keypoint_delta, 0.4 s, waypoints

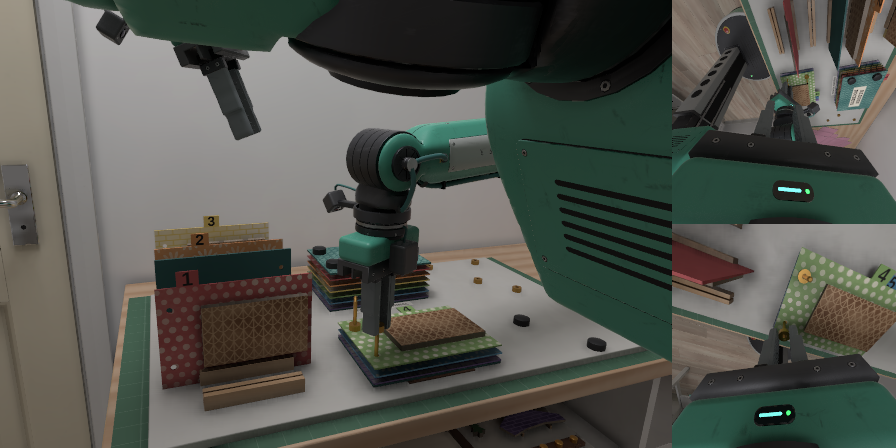R 58 281 566, 0 100 -1, 64 1 77, 16. L -101 36 552, 37 93 -2, 7 -1 100, 28. Base. Camera 1211, 1 26 97, 100 -2 0

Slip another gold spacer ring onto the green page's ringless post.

R499512499504500504499499497 L500500500500500500500500500 B500500500
